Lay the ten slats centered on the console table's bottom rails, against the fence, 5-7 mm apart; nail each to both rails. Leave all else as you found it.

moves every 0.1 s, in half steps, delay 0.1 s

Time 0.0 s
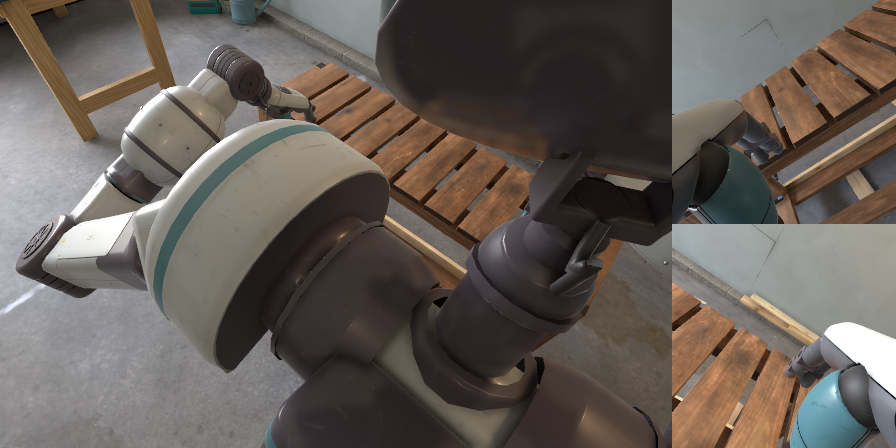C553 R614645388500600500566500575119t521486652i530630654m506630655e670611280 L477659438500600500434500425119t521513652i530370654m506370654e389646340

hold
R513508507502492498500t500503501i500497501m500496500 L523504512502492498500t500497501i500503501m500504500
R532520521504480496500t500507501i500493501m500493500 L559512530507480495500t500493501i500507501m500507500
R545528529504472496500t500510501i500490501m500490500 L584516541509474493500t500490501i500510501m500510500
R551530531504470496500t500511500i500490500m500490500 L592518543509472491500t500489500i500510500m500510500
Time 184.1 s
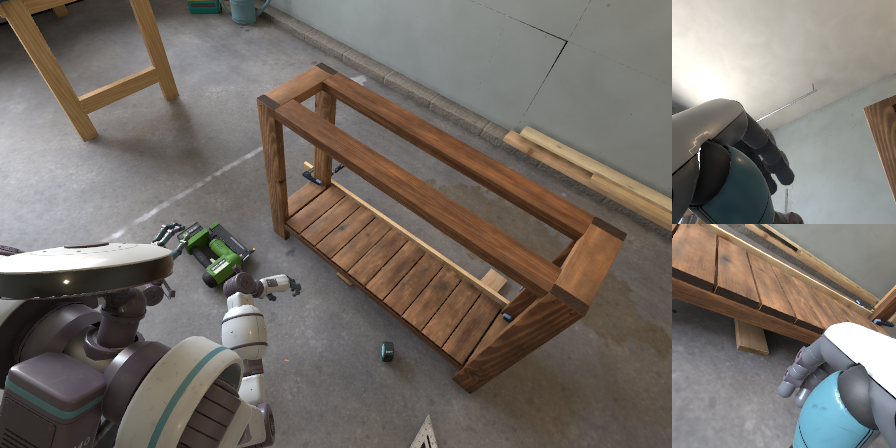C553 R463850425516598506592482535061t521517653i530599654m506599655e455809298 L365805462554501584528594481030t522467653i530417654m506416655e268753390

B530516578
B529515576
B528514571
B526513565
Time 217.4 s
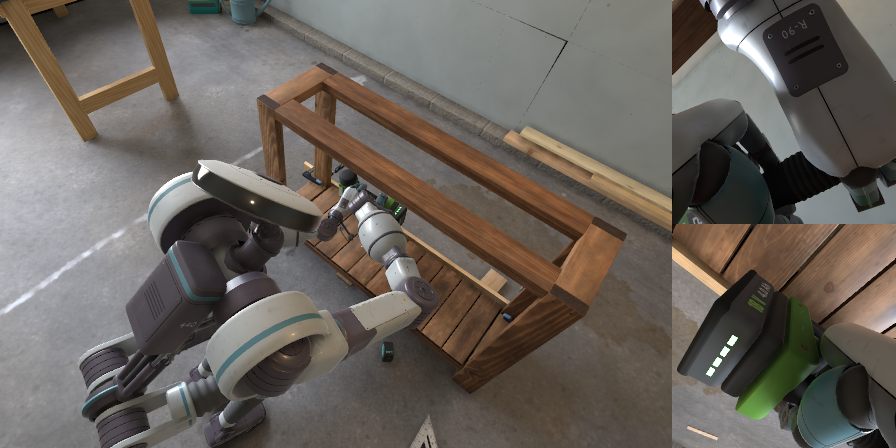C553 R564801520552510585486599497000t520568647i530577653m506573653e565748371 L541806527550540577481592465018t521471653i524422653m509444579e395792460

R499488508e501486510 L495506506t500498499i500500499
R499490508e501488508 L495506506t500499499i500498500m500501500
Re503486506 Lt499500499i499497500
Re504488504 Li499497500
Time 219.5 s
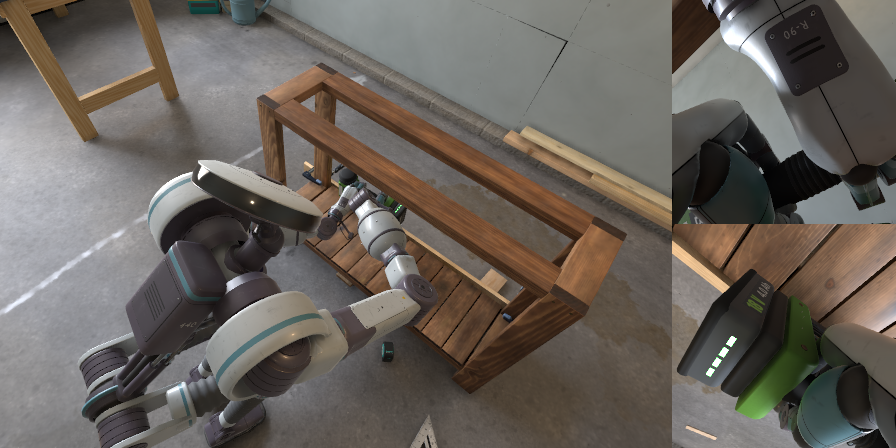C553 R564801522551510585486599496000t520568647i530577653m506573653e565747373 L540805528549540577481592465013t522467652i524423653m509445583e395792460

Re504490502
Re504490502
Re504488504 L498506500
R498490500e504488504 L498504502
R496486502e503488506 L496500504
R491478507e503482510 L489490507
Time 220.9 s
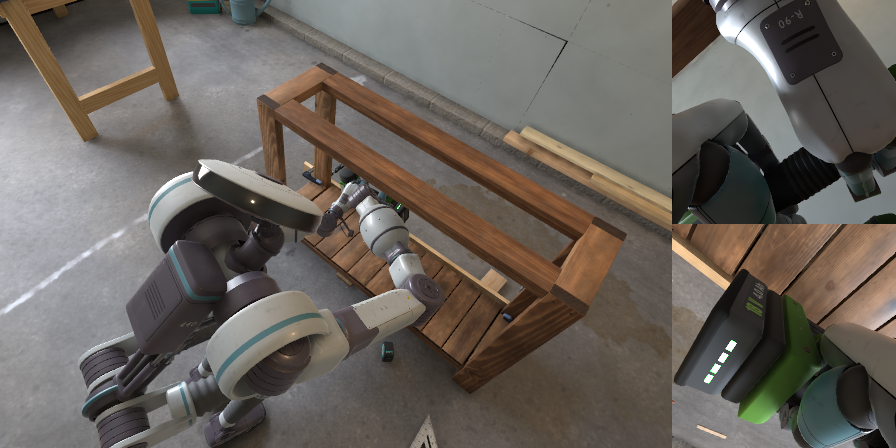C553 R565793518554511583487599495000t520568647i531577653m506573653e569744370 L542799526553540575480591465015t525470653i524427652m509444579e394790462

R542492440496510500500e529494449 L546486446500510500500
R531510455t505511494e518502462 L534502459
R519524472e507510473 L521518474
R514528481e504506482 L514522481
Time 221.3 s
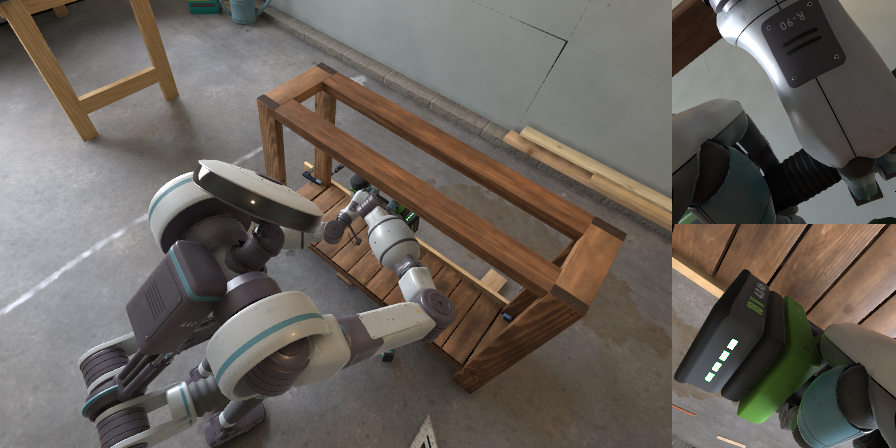C553 R576793504559511580487599496000t520568647i530577653m506573653e574744359 L553799514557540571478592466015t524471653i525428652m509444579e401794459

R512520483t505511495e504504484 L512516485
R510514485e503504486 L509516487
R507512487e503502488 L507518489
R505502492e505496494 L503512492
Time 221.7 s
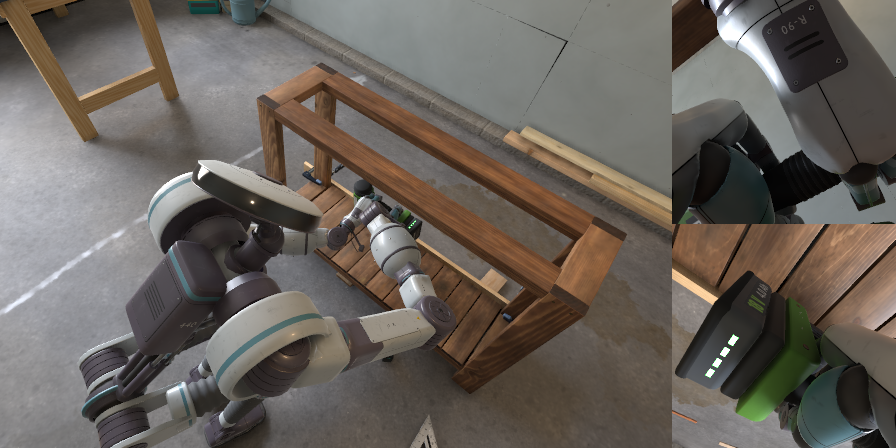C553 R579799501560511580487599497000t521568647i530577653m506573653e574747356 L556804511558540571478592467014t522470652i525428652m509444579e404795456

Re504492500
Re506488501
Re506488503
Re506488503
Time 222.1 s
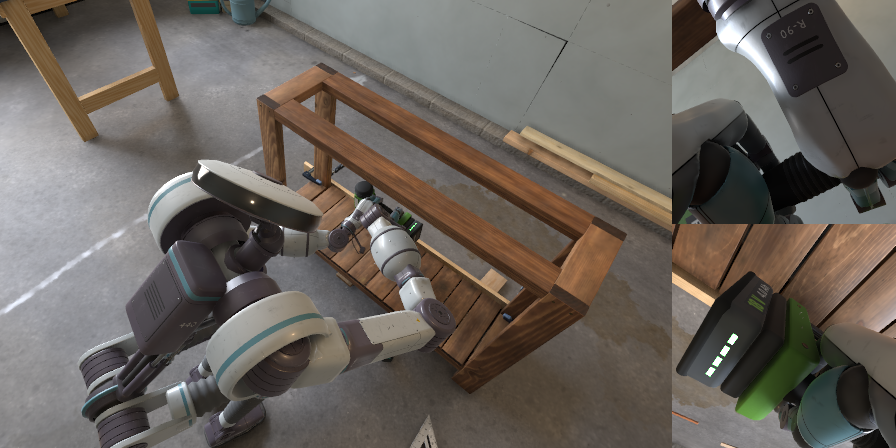C553 R580801500560510579487599498000t521568647i530577653m506573653e574748355 L557805510557539572478592467014t522469652i524427652m509443578e405796456

Re506488503 Lt504472492
Re506488503 L498510502t503479495i502513495
R500492500e506488503 L500510504t501493499i501505499
R502492502t504511494e503488506 L500510504t500501500i500500501
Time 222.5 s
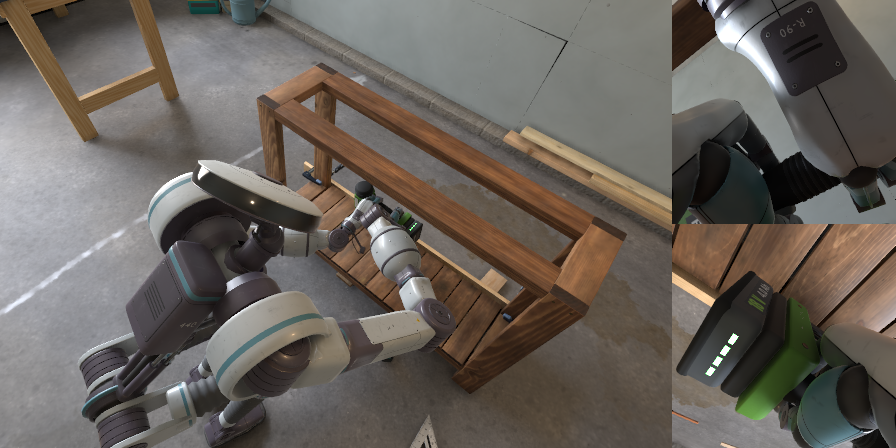C553 R580801500560510579487599498000t521568647i530577653m506573653e574748355 L557805510557539572478592467014t522469652i524427652m509443579e405796456

R503492506e503486508 L499510506i500499500
R505492509e505482511 L501510508
R507494511e503486510 L501510508t500498499i500500499
R507494509e503486510 L501510506t500499499i500498499
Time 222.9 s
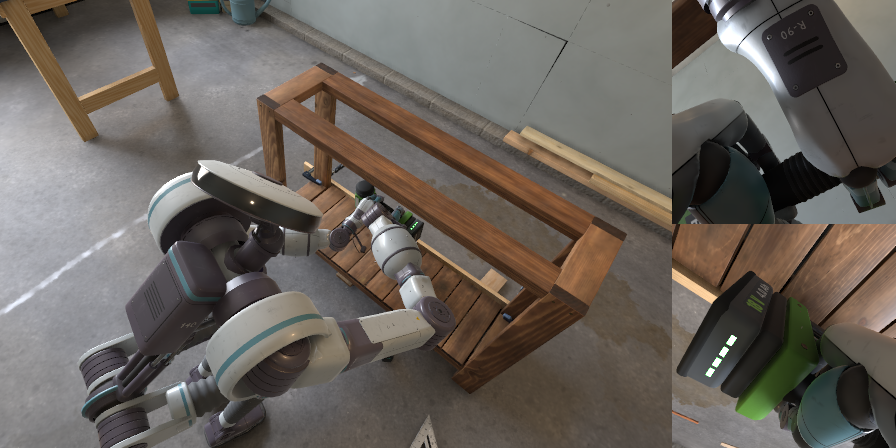C553 R581801502560510580487599497000t521568646i530577653m506573653e574747356 L558805511557539572478592467020t522474653i524425652m509443579e406796456

Re504490504 Lt500500499i499497500
R500494502t504511495e504490500 Li499497500
Re502494500
Re502494500
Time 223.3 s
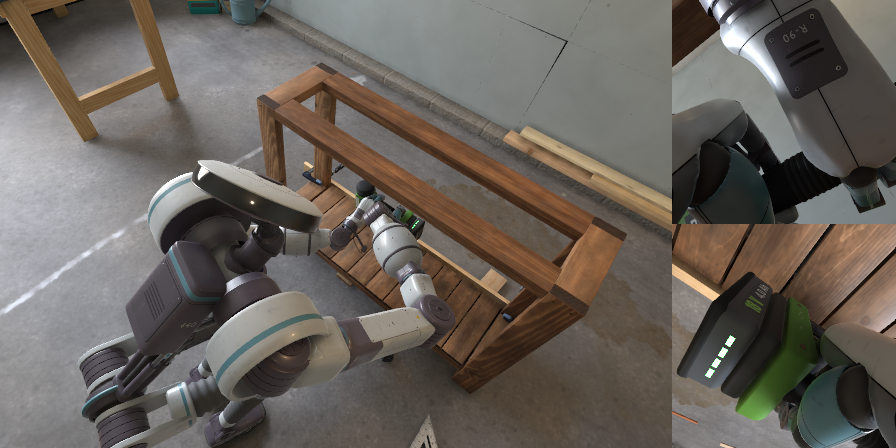C553 R582800503559511580487599497000t521568647i530577653m506573653e574747357 L559805512557539572478592468025t522477652i524422652m509443579e407796456

Re504494500 Lt500496499i500501500
Re504490502 Lt500496500i500501500
Re502494502 Lt500496500
Re504494500 Lt500498501i499493503m500503514
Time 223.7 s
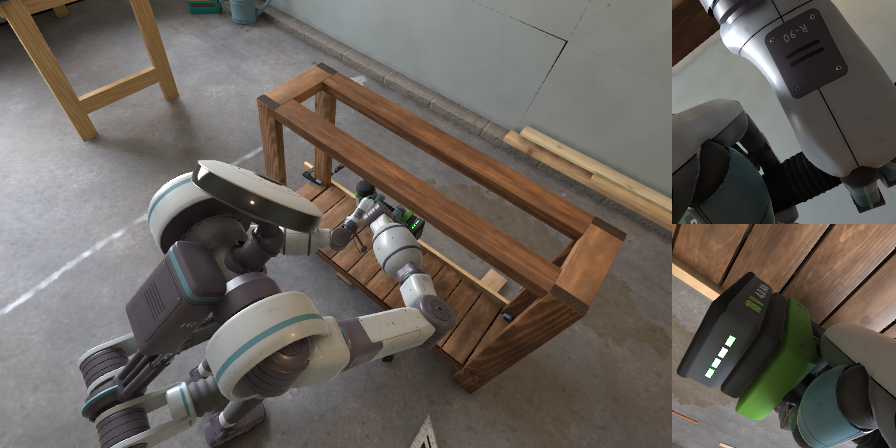C553 R582801503559511580487599497000t521568647i530577653m506573653e574747357 L559805512557539572478592468024t522477652i524422652m509443579e407796456

Re502494502 L496510502t500499501i499496503
Re502494502 Lt500500501
Rt504512494e504492500 Li501505500
Re504492500 Lt500487498i501511497m500499501
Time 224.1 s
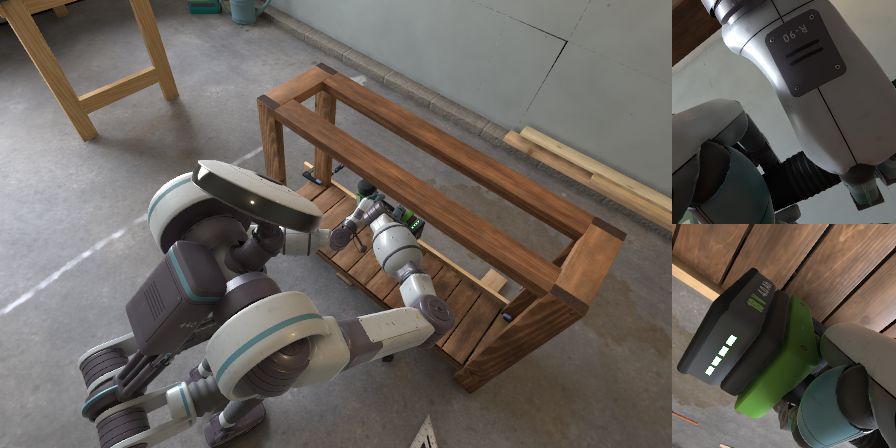C553 R582801503560511580486599496000t521567647i530577653m506573653e574747357 L559805512558539572478592467025t522477653i523417655m509447590e407796456

Re504492498 Lt501475495i503521494m500499498
Re504492498 Lt503466491i505528489m500500496
Re504494498 L498510502498502502500t503473493i505527490m500500496
Re504492498 Lt502473492i504526490m500500496
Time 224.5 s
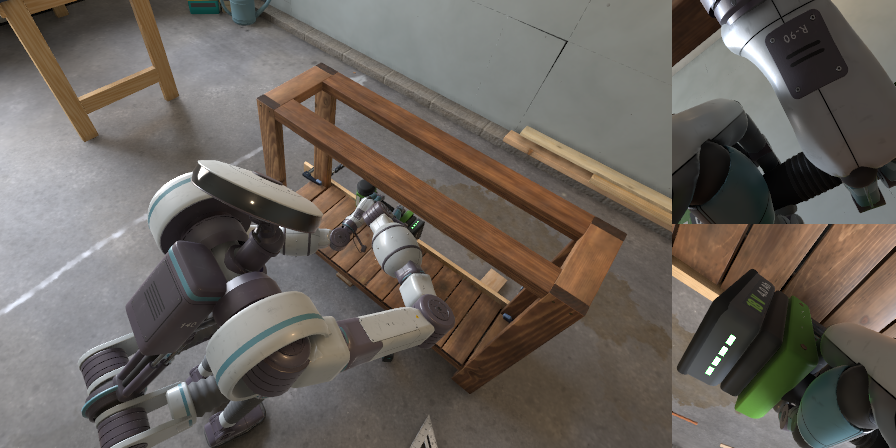C553 R582801503560511580486599497000t521568647i530577653m506573653e574747357 L559805512557539572478592467014t522468652i524423653m509446587e406796456

Re504490500 Lm500500496
Re506490501 Li504524491m500500496
Re506490501 Lm500500497
Re506490501 Lm500500497
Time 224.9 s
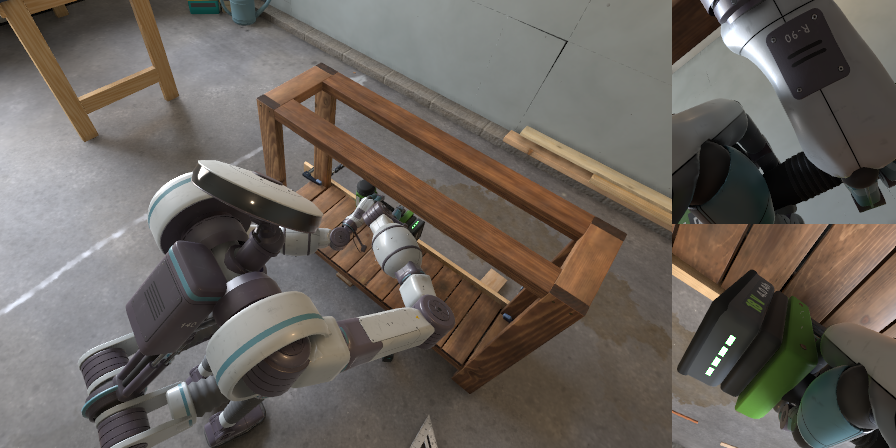C553 R582801503560510580487599497000t521568647i530577653m506573653e574747357 L559805512557540572478592467014t522468652i524424653m509445582e406796457

Re504490500
Re504490502
Re504490502
R498490500e506486501 L496504502
R496486502e503488506 L494502503
R491478507e503486510 L489492509
R487470513e502482516 L484482515
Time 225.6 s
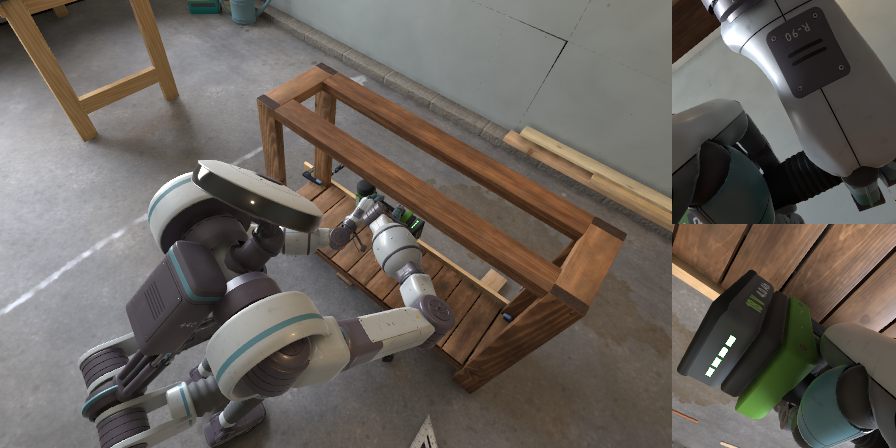C553 R581801503559510580487599497000t521568647i530577653m506573653e574747357 L558805512557540571478592467014t523468652i524425653m509444580e406796457

R482460516e502478520 L482468518
R485458511e505476515 L485462513
R511466471496506502500e518482480 L514466477502506500500i503521493m500499499
R543478428496512502500e532488441 L549472437502512500500
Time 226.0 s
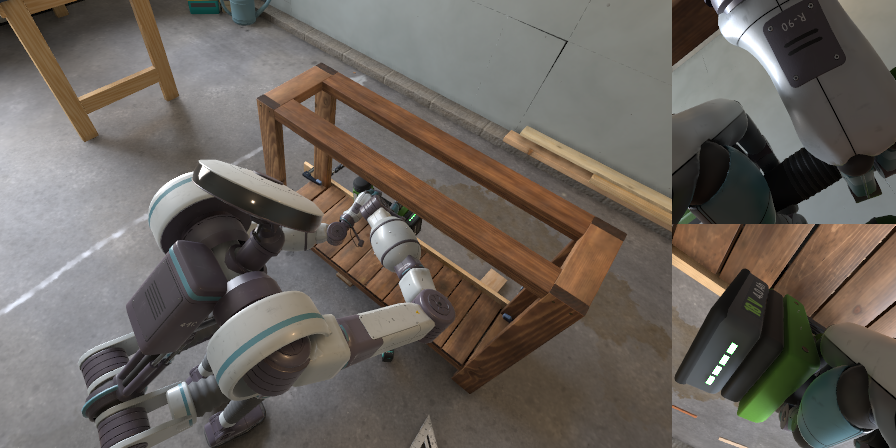C553 R578794506559511580487599496000t520568647i530577653m506573653e574744360 L555801516557541571478591466014t525471653i524427652m509445579e403794459

R560488404496514502500e538490417 L565480416502516500500i503518494
R555492409498512500500e532492421 L560480420502514500500
R537506435498508500500e518500443 L540494442502508500500i504519492
R522522464e507504469 L522512466
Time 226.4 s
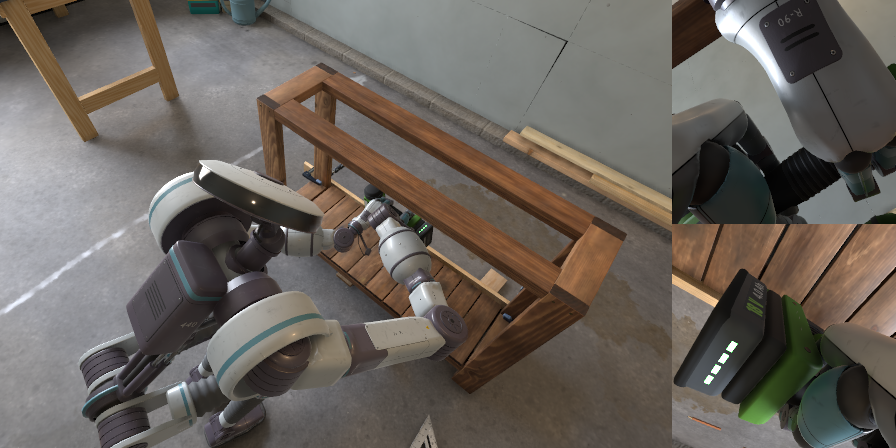C553 R589792489566511574487599498000t520568647i530577653m506573653e580743346 L568799501564540566475591469015t525472653i525429653m509444579e410796456

R512528479e502508482 L512522479500502500500
R510522483e502506484 L510518483
R508514485e501504486 L508516485
R505510488e501500490 L507516489
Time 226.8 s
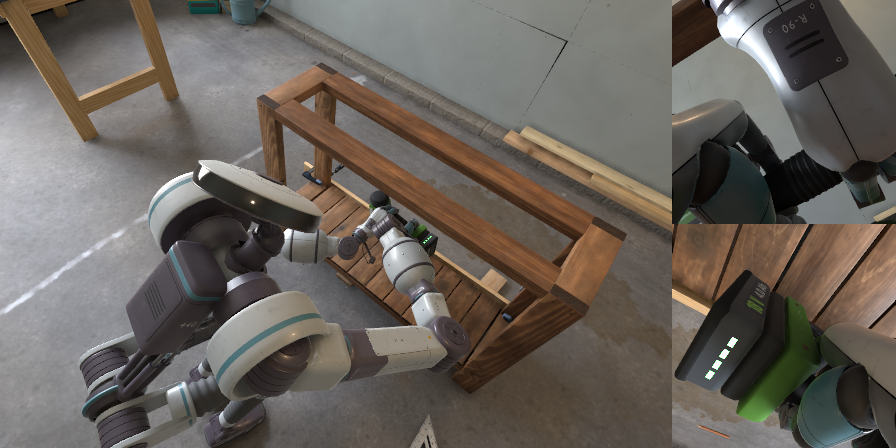C553 R593798483567510573487599498000t521568647i530577653m506573653e581745340 L572803495565540565475592469014t524471652i527429652m509444579e414798453

R503504492e503496494 L503512492
Re504492500 Lt503472493m500501500
Re504492502
Re504492502
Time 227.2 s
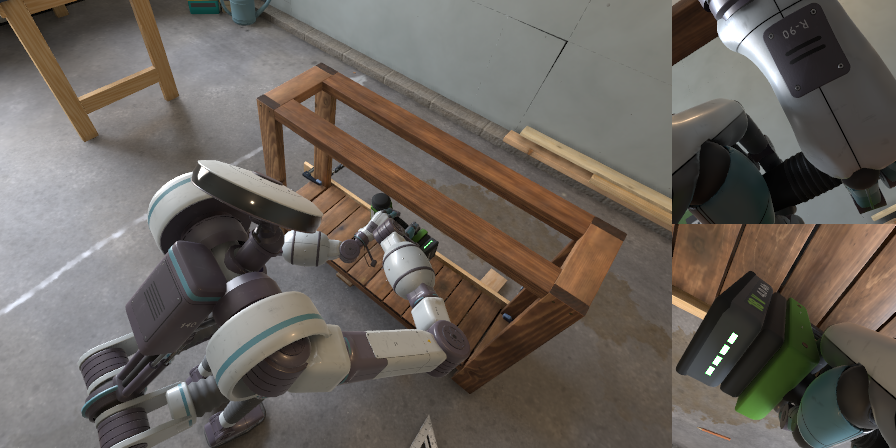C553 R594801481568510573487599499000t521568647i530577653m506573653e581747338 L573805493564540565474592469014t523470652i527429652m509443578e416799452

Re504490502
Re504492502
Re504490504 L500510504t503479495i501515494
R500492502e504490504 Lt501493499i500505499m500500501
R504492504e503490506 L502510504t500501500i501500500m500500501
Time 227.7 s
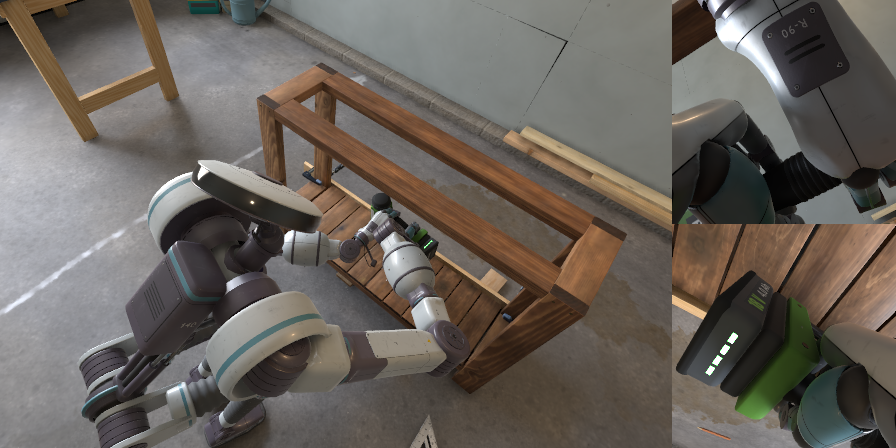C553 R594801481568510573487599499000t521568647i530577653m506573653e580747338 L573805494564540565474592469014t523470652i527428653m509443579e416799452

R505494507e505488509 L501510506i501500500m500501500
R507494509e505486511 L503510506t500500499i500501499m500500499
R507494509e503488510 L503510506t500498499i500501499
R507494509e503488508 L501510506t500499499i499499499m500501500
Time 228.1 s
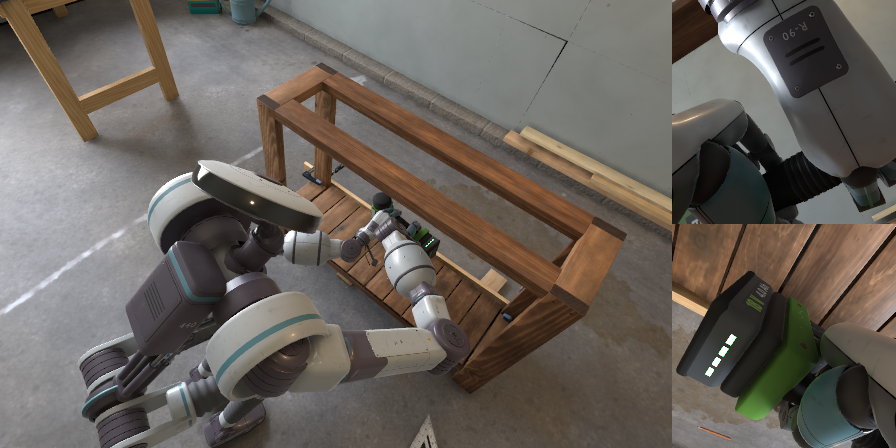C553 R596800483568510573487599499000t521568647i530577653m506573653e581746339 L574805494564540565474592470020t523475653i527426653m509443579e417799452

Re503490506 L500510504t500502500i498490501m500503504
Re502494504 Lt499501500i497485501m500504510
Re502496502 Li496486501m500502508
Re502494502 Lt498499501i497494501m500503510
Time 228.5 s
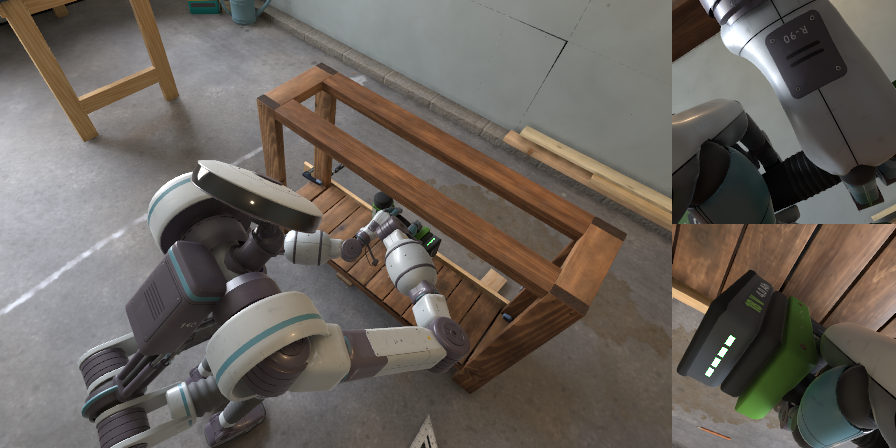C553 R597800484567510573487599498000t521568647i530577653m506573653e580746340 L575805495564540565474592470027t523478653i525416654m509445583e417799452

Re502494502 Lt499499501m500501510
Re504494500 Lm500500509
Re504494500 Lt500496500m500498505
Re504492500 Lt500493500i500504500m500498501
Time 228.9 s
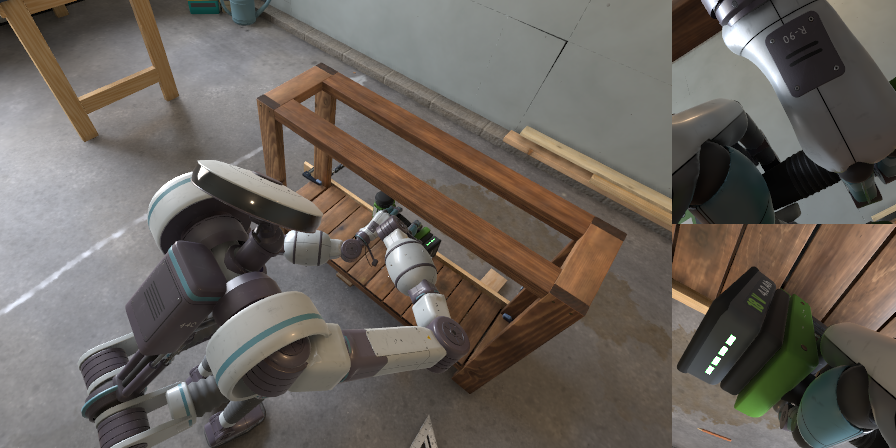C553 R597800484568511573486599498000t521567647i530577653m506573653e580746341 L575806495565540565474592470028t521477654i522410655m509448594e417799452

Re502494498 Li501505500m500498499
Re502496498 Lt500500499i501505500
Re502496498 Lt500494498i500505499
Re502496498 Lt501481496i502515496m500500497
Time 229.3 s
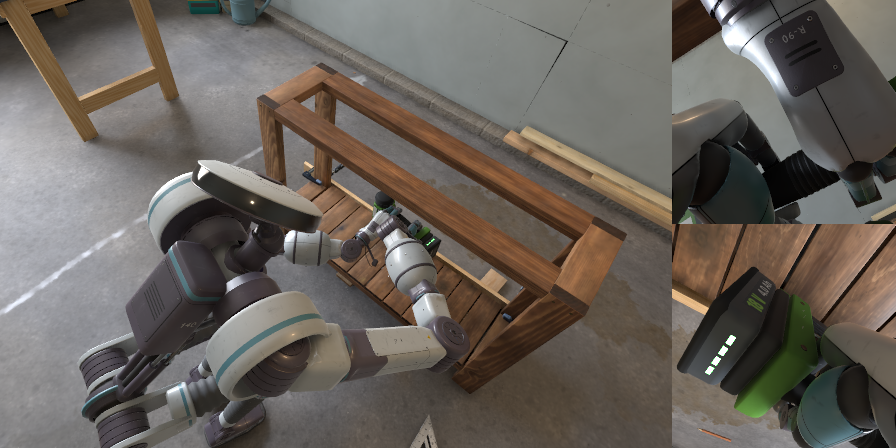C553 R597800484568511573486599498000t521567647i530577653m506573653e580746341 L575806495565540565474592470025t521475653i523413655m509446592e417799452

Re504494498 Lt503470493i504525493m500500496
Re504494498 Lt503470492i505527492m500500496
Re504492500 Lt502474492i504525492m500500496
Re504492500 Lt502474492m500500496
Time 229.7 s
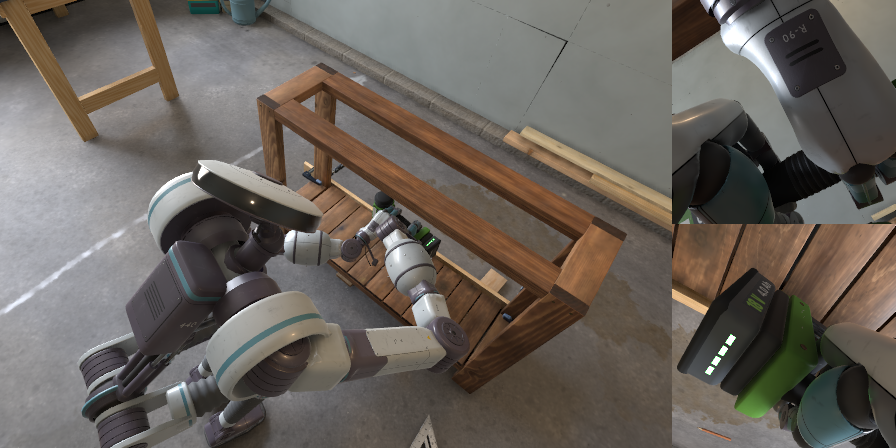C553 R597801484568510573486599498000t521567647i530577653m506573653e580746341 L575806495564540565474592469013t522466652i524420653m509445587e417799452

Re504492500 L500504502i503524492m500500496
Re504492500 Lm500500496
Re504490502
Re504490502 Lt502473492m500500497
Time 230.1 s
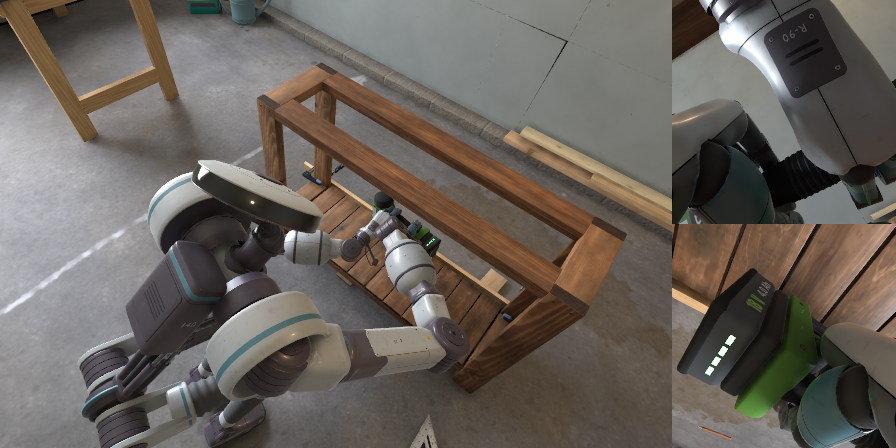C553 R597801484568510573487599499000t521568647i530577653m506573653e580746340 L575806495564540565474592469013t522466652i524421653m509444582e417799452

Re504490502
Re504492502
Re504492502 Lm500501498
Re506488503
Re506488503
Re504492502 L498502502
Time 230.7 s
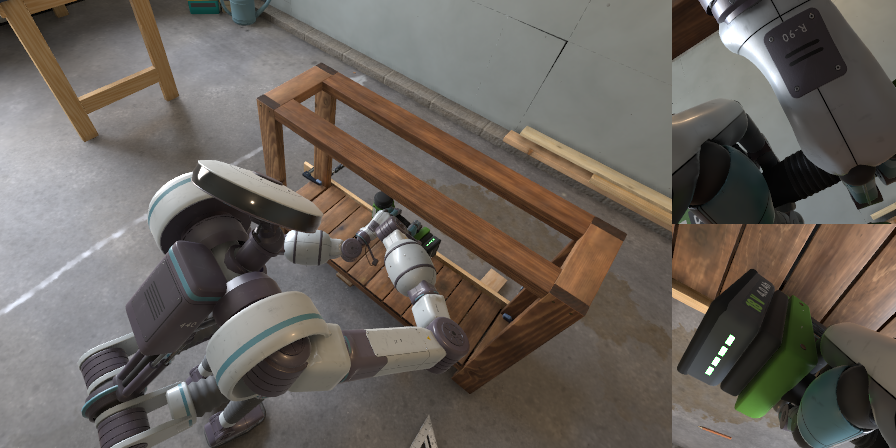C553 R597801484568510573487599499000t521568647i530577653m506573653e580746340 L575806495564540565474592469013t522466652i524422653m509444580e417799452

R498490500e504492502 L498502504
R496488504e504488504 L495500506
R493480509e505484511 L491490509
R489470513e504482517 L486478515
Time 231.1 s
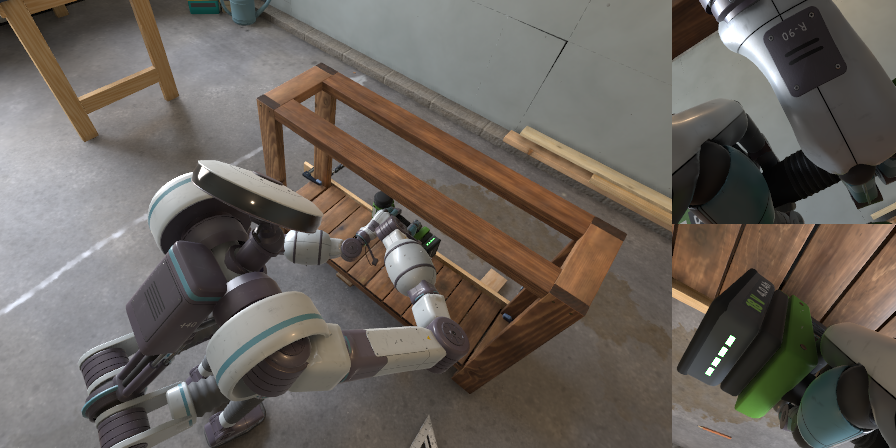C553 R597800484568510573487599499000t521568647i530577653m506573653e580746341 L575806495564540565474591469013t523466652i524422653m509444580e417799453

R484460518e504480519 L484466520
R487456513e506478517 L488458515500502498500t501472491i504520493
R513468473496506502500e514484483 L516464482502508498500
R539480430496514502500e520490446 L548470441502514498500
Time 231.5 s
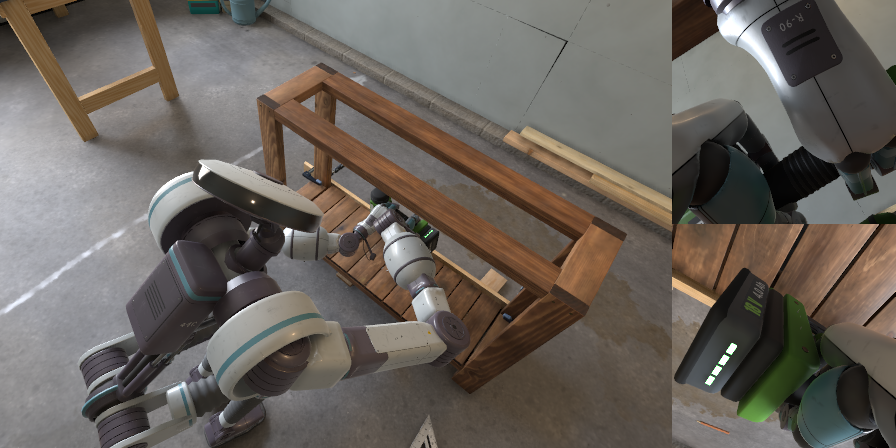C553 R594795487567510573487599498000t520568647i530577653m506573653e581743344 L572802499564541565474591468013t525468653i524424653m509444579e414797455

R554488407496516502500e521490428 L563472418502516500500
R551492411496514500500e519490428 L560476422502516500500t500471491i502519493
R534506437496510500500e511496449 L540494444
R518524464e503504470 L519514468500506500500
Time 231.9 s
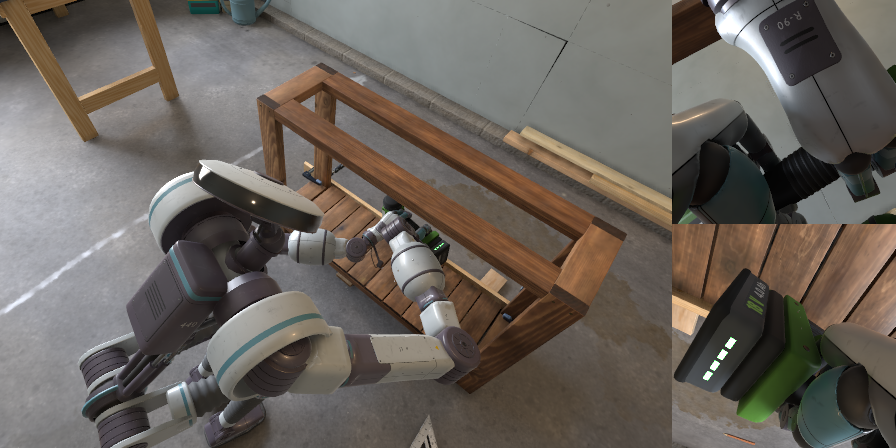C553 R604792471575511566487599499000t521568647i530577653m506573653e585742331 L584799485571540558471591472014t525469653i525426652m509444579e422798453

R508530479e498508480 L508522481
R508522481e500504482 L508516483
R506516482498500502500e502500484 L506514484
R505512486e501500486 L503516488500500500500
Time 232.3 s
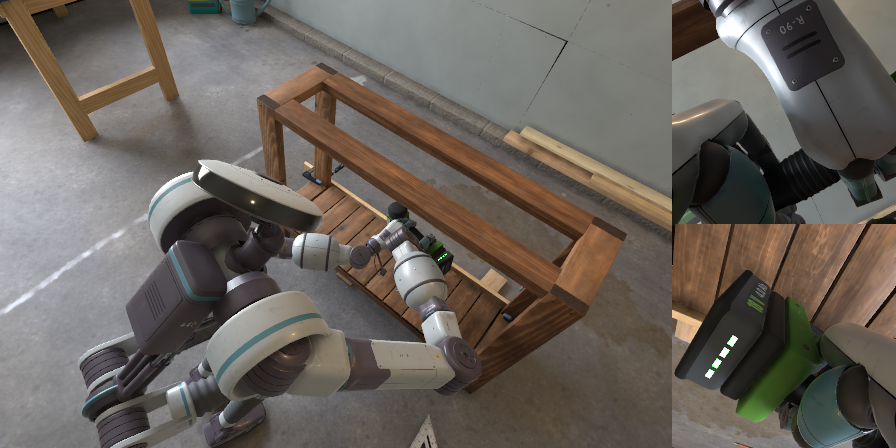C553 R608798465576511564487599499000t521568647i530577653m506573653e584744326 L588804479572540556471592473013t523469653i524427652m509444579e426799450

R503504492e503496492 L501510494
Re504494496
Re504492498
Re504492498
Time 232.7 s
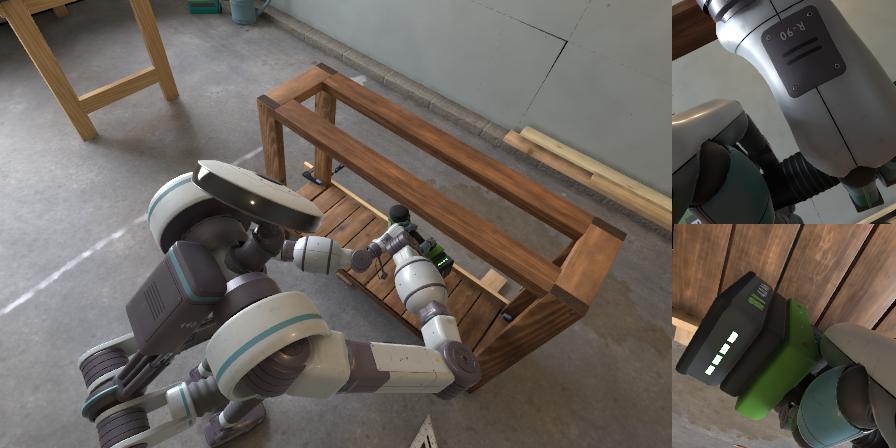C553 R609801463576510564487599500000t521568647i530577653m506573653e584745324 L589805477572540557471592473013t522468653i524426652m509444579e427800449

Re504492498
Re504492498
Re504492498 L500508504t503478494i502513495
R500492500e504492500 Lt501492499i501505499
R502494502e504492502 L500508504t500501500i500500501
R506494505e504492504 L501508506i500500499
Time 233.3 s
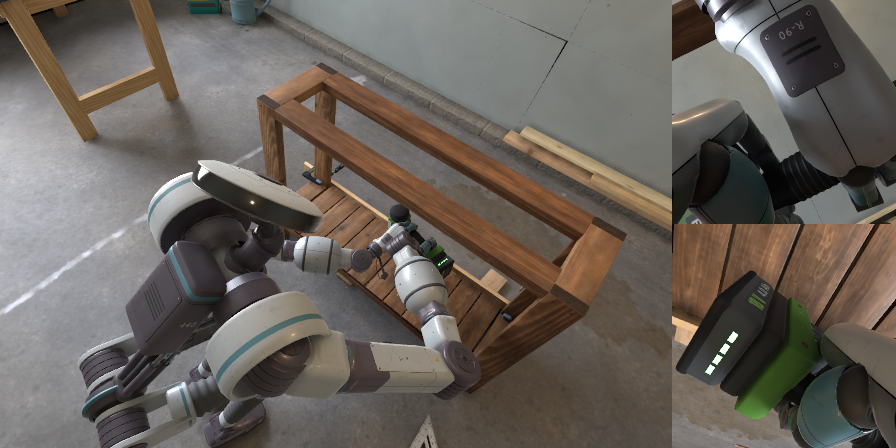C553 R609801463576510564487599500000t521568647i530577653m506573653e584745324 L590805477572540557470592473015t522469653i524425653m509444579e427800449

R509494507e506488505 L503508508t500500499i500500499
R509494507496498500500e505488507 L503510508t500498499
R508494505498498498500e504490504 L501510508t500499499i499498500
R504496502e504492504 Lt501500500i499492501m500501504
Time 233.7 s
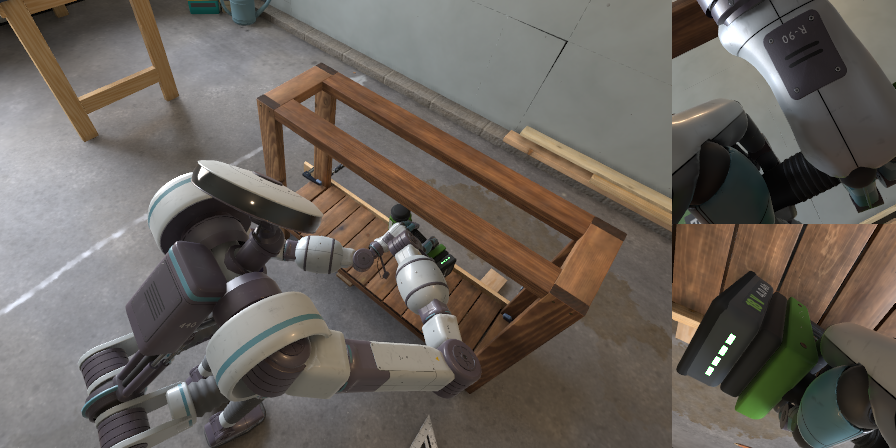C553 R611800464576510565488599500000t521568647i530577653m506573653e584745325 L591805478572539557471592473021t521475653i524424652m509444579e429800449

R502496500498500500500e504492502 Lt500499500i498488502m500501506
Re504492502 Lm500502511
Re502496502 Lt499497500m500501508
Re502496502 Lm500501511
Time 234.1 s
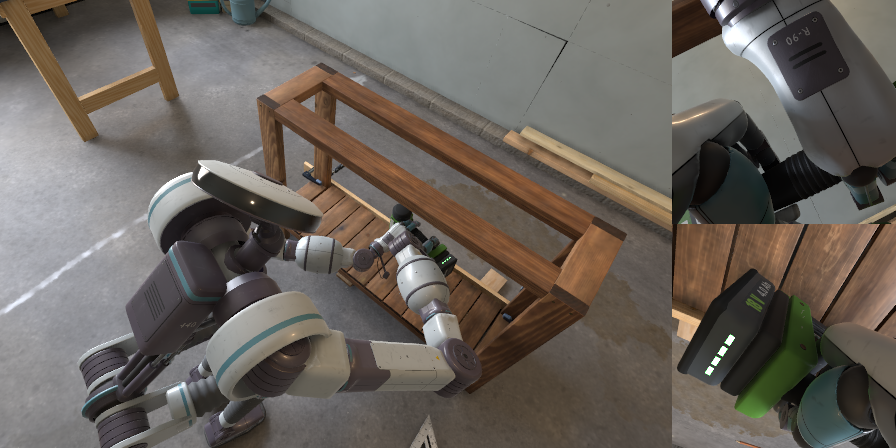C553 R612801465576509564488599500000t521568647i530577653m506573653e584744325 L591806478572539557471592473027t522476653i522412654m509446585e429800449

Re502496502 L498506504t499497500i500499500m500499509
Re502496500 Li500500501
Re502496500 Lt500499500i501504500m500498501
Re502496500
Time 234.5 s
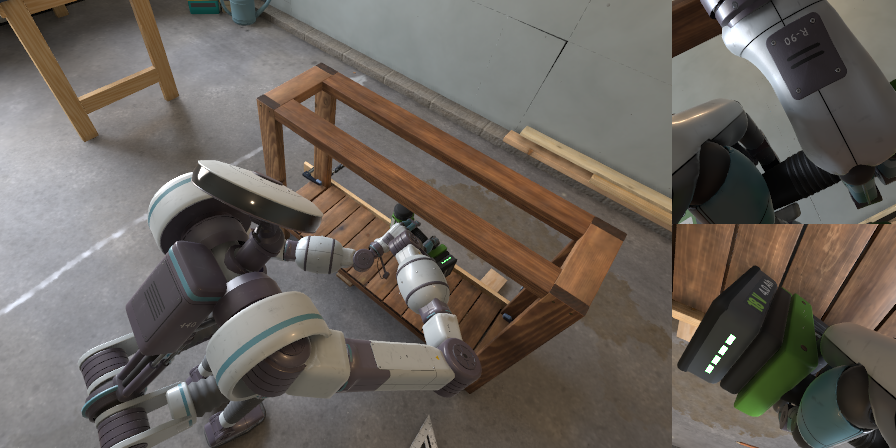C553 R612801465576509564488599500000t521567647i530577653m506572653e584744326 L591806478572539557471592473026t521475653i522411655m509447594e429800449

Re502496500 L497504506i500506500
Re502496500 Lt500493499i500504499m499500500
Re502496500 Lt501481496i502515496m500500497
Re504492500 Lt502470493i504524493m500500496
Re504492500 Lt502471492i504526492m500500496
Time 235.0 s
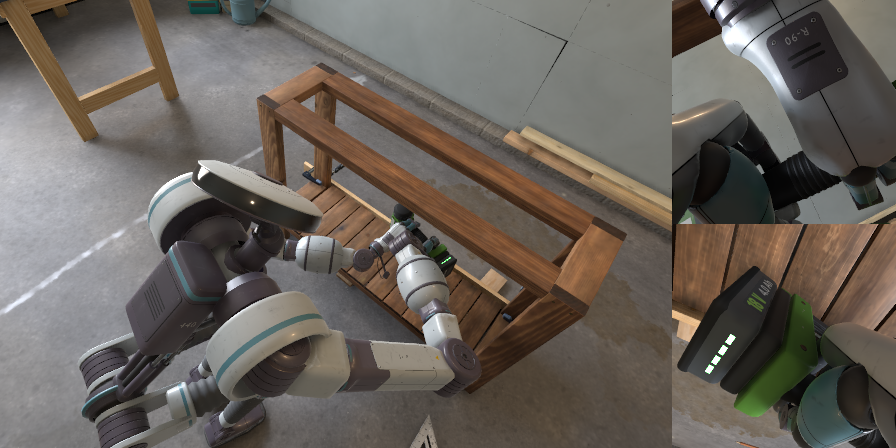C553 R612801465576509564488599500000t521567647i530577653m506572653e584745325 L591806478573539557471592473020t522472653i523417654m508446591e429800449

Re502496500 Lt502474492i504524492m500500496
Re502496500 Lt502473492i504524492m500500496
Re504492502 Lm500500496
Re504492502 Lm500500496
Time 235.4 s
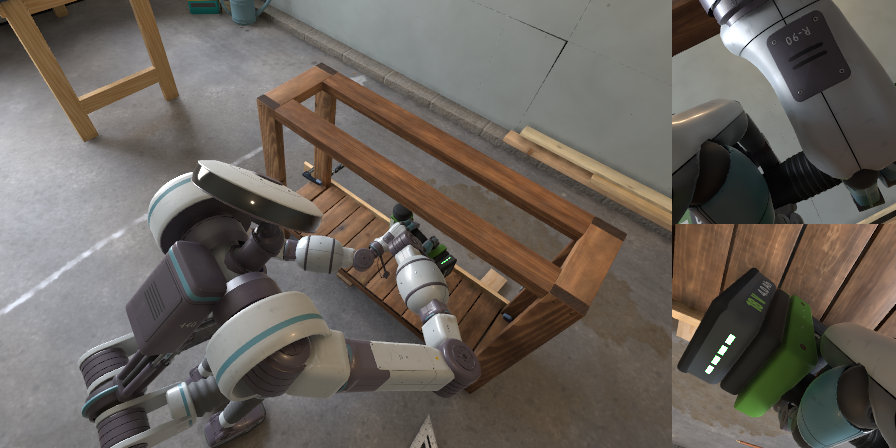C553 R612801465576509564488599501000t521567647i530577653m506572653e584745325 L591806479572540557471592473014t522467652i524422653m509445585e429800449

Re504492502
Re504492502 Li503521493m500500497
Re504492502
Re504492502 Lm500500497
Re504492502
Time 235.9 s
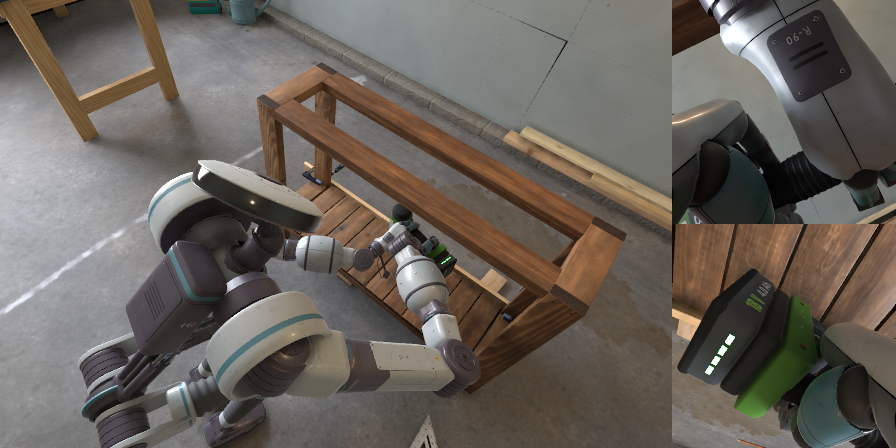C553 R612801465576508564488599501000t521567647i530577653m506572653e584745325 L591806479572540557471592473014t522467652i524423653m509444581e429800449

Re506488505
R498490502e506488505 L496504504
R498488504e503492506 L495500506
R493480509e505488511 L491492511
R488472515e506482517 L486480517
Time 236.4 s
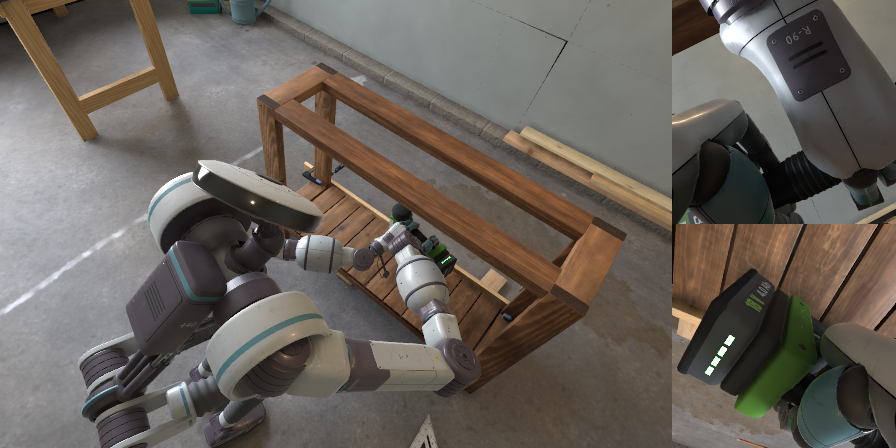C553 R611800465576508565489599501000t521567647i530577653m506572653e584745326 L591806479572540556471592473014t522467652i524423653m509443579e429800450

R486460521e506480521 L484466522
R489458513496502502500e506482517 L488460517
R507466475496510502500e509486489 L514464483502510498500
R529478429498518500500e511490455 L540470442502520498500i503517494
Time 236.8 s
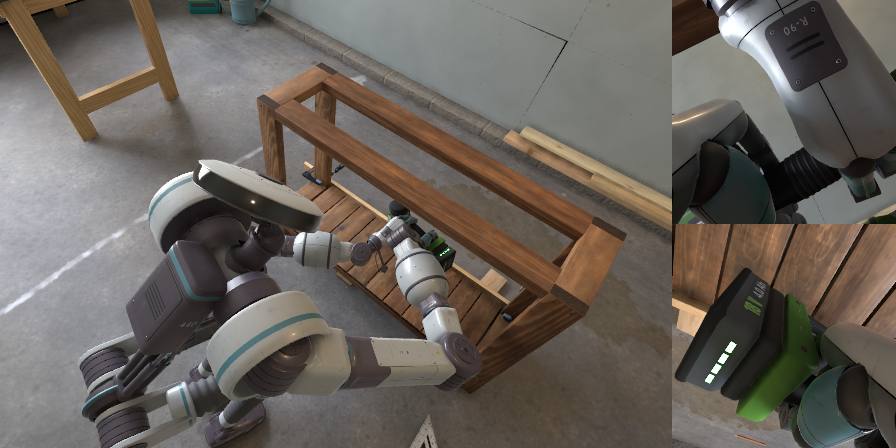C553 R609795469576509564489599500000t521568647i530577653m506573653e585742329 L589802483572541556470591472014t525469653i524425652m509444579e426799452

R540486404498522500500e510492437 L552472419502524500500
R537490407498522502500e508492439 L550478423502522500500
R523504434496514502500e502498456 L534494445500514500500i503518493
R512522463e497508474 L515516467500506500500
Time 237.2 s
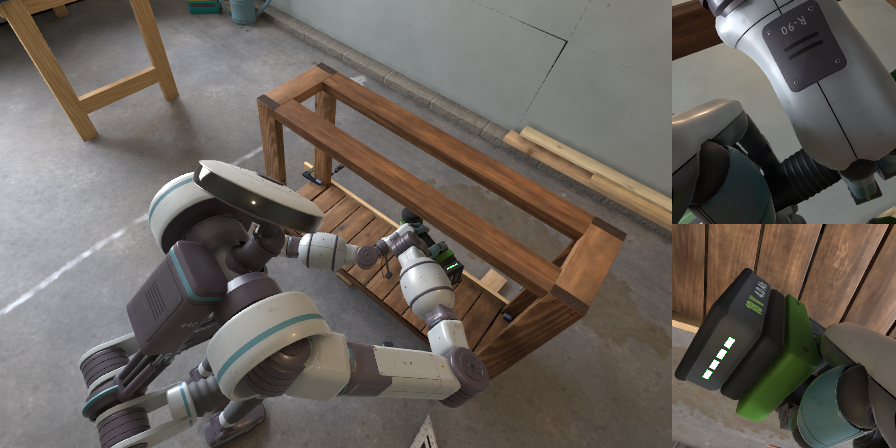C553 R616792453584508554489599502000t521568647i530577653m506573653e586741317 L598799470579540546467592477015t524470653i524426652m509444579e433798452

R504528476e496508481 L504522478
R504520480e499502486 L504514482
R504514482e499502488 L504512484
R503512486e499502488 L503516488
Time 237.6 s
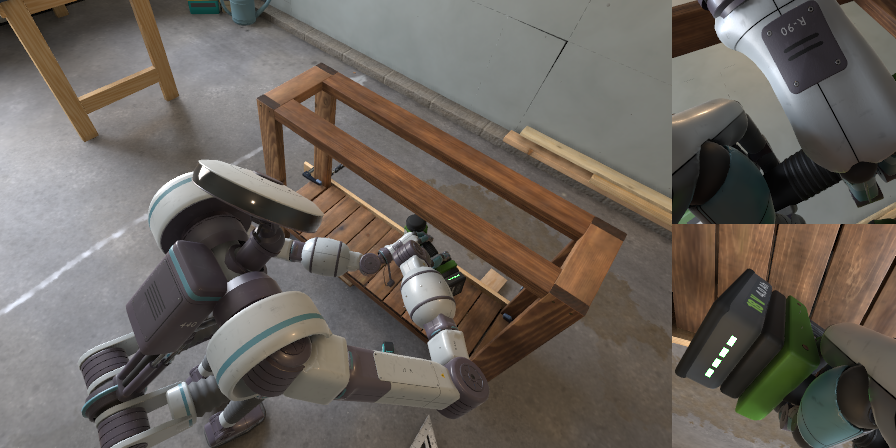C553 R619798444586508550489599502000t521568647i530577653m506573653e586743313 L602804462581540543467592478014t523470653i524426652m509444579e435799450

R501504492e501498492 L501510494
Re504492498 L498504500
Re504490500
Re504492500 Lt503472492
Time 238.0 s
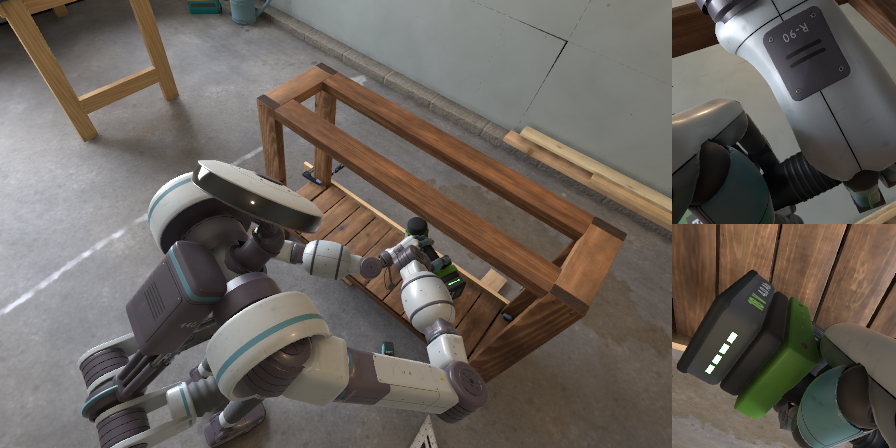C553 R620800443586508550489599502000t521568647i530577653m506573653e585744311 L603805460581540543467592478014t522469652i524426652m509444579e436799448

Re504492500
Re504492500
Re504492500 L500508504t502479495i502513496
R502494500e504492502 Lt501493499i501505499
R504494502e504492500 L502508504t500501500i500500499
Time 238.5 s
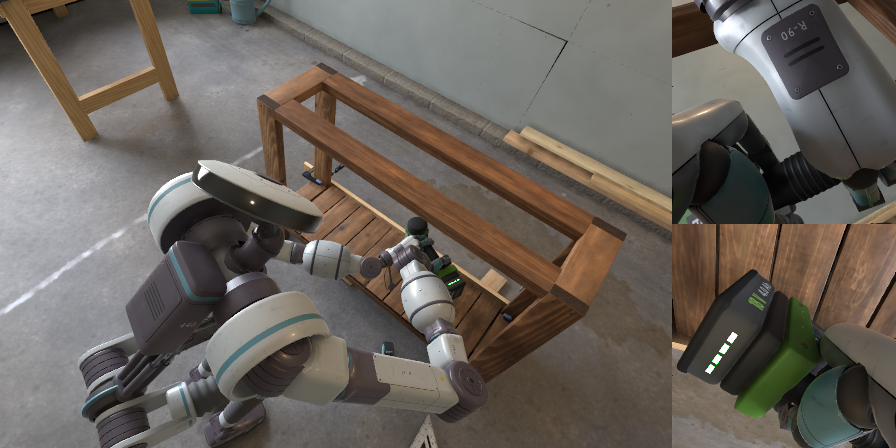C553 R620800443586508550489599502000t521568647i530577653m506573653e585744311 L603806460581540543466592479014t522469652i524426652m509443578e436799448

R508492505e505490507 L503508506i500500499
R509492509e505490509 L503508508t500500499
R511492509e505490511 L503508508t500498499i500499500
R509492507e505490507 L503508508t500499499i500498500
